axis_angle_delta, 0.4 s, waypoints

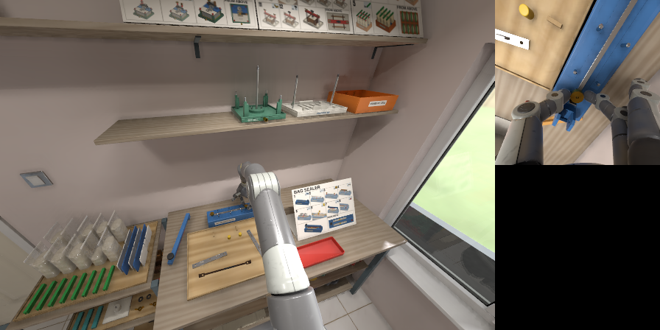R 775 -87 87, 0 0 -100, 90 43 0, 23, tips 0 -25 175, 30 103 173, 0 22 177, -30 99 175. Base. Camera 26 131 886, 81 -25 -53, -29 -96 0

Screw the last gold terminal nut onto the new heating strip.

position: 0.1 -0.1 0.1; rotation: 0.00 -0.01 -1.00 6.1; gripper: 0.3; thumb: 0.0 1.8 -0.7; index: 0.0 1.2 -0.8; middle: 0.0 -2.8 -1.2; ring: 0.0 1.0 -0.6
base: 0.0 0.0 0.0
